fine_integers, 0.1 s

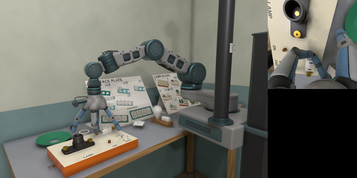R 273 551 75, 0 0 -100, 92 -40 0, 1, tips 0 -10 154, 98 0 155, 0 11 155, -100 0 155. Base. Camera -506 765 374, 88 -46 -15, -47 -88 -2
27300,55120,7475,-26233,-17253,-64,136,0,-958,15378,9829,0,15540,0,1079,15465,-10030,0,15498,0,0,0

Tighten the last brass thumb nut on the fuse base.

27099,55022,7247,-26231,-17294,43,0,0,-1258,15378,11529,0,14540,0,779,15165,-11330,0,14698,2,0,-2
